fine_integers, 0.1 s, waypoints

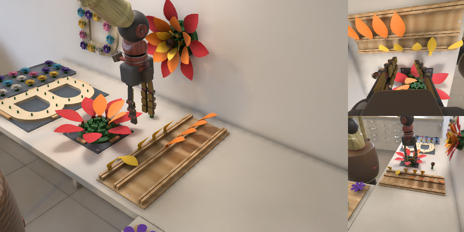R 597 -20 120, 11 2 -99, -97 -19 -12, 54. Base. Camera 53 -737 647, 59 62 -51, 74 -66 6
59691,-1994,11964,-23561,19343,-1126,5369,0,0,0

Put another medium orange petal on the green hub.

63141,-11345,12111,-21761,21433,-544,5370,40,51,-1
